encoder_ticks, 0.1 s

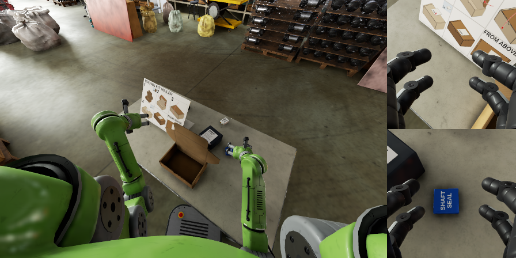R joints 1 -33 31 111 24 -74 107, 497 -190 125, 71 4 -70, 5 -100 0, 70, tips 18 -43 147, 18 42 146, -18 42 146, -18 -42 147. L joints 26 -9 28 129 58 -131 130, 485 346 301, 69 15 -71, 21 -98 0, 45, tips 18 31 146, 18 -31 147, -18 -31 147, -18 31 147. Torso joints 765. Base. Camera 104 11 802, 58 8 -81, 14 -99 0
2054,1668,2401,3306,2316,1206,3264,70,18,-43,147,18,42,146,-18,42,146,-18,-42,147,2341,1950,2369,3514,2705,558,3530,45,18,31,146,18,-31,147,-18,-31,147,-18,31,147,765,0,0,2048

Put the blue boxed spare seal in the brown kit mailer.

2004,1672,2376,3287,2245,1268,3311,70,18,-43,147,18,43,146,-18,43,146,-18,-43,146,2342,1949,2369,3514,2705,559,3530,45,18,31,146,18,-31,146,-18,-31,146,-18,31,146,765,0,0,2048
